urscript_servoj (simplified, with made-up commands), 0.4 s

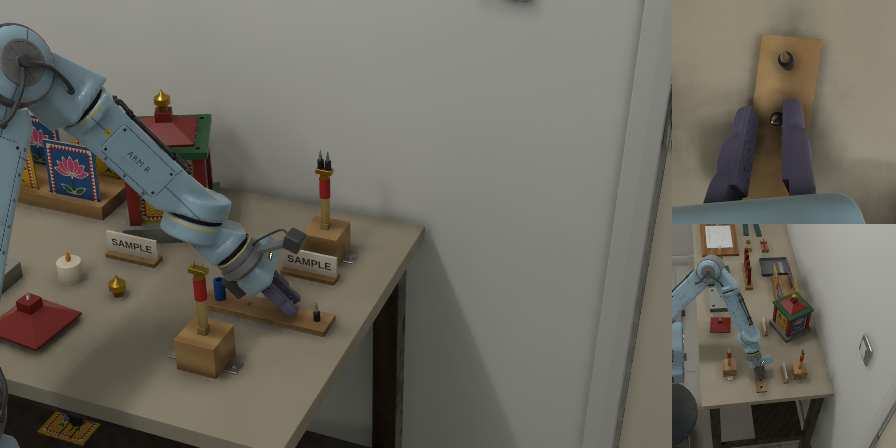R joints -19 40 -42 121 -58 13 -70, 515 -216 28, 18 -62 -76, -95 -30 2, 20. Torso joints 416. Camera -615 -755 917, 79 33 -52, 37 -93 -1
servoj([-0.3245, 0.7025, -0.7355, 2.1084, -1.0155, 0.2250, -1.2169])
rq_move(184)
set_torso([0.416])

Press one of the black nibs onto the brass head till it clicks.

rq_move(255)
